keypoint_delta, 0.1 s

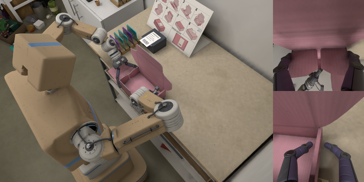R 15 1083 637, 42 71 57, 71 13 -69, 32, tips 0 -24 146, 0 24 146. L -151 1100 781, 47 67 -58, 78 -1 62, 126, tips 0 83 140, 0 -80 142. Base. Camera 1968, -9 84 53, 99 11 0

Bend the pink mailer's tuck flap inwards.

R498500502500500501505501492t500500500i500500500 L505501506500499494495499500t500484506i500527508 B500500500
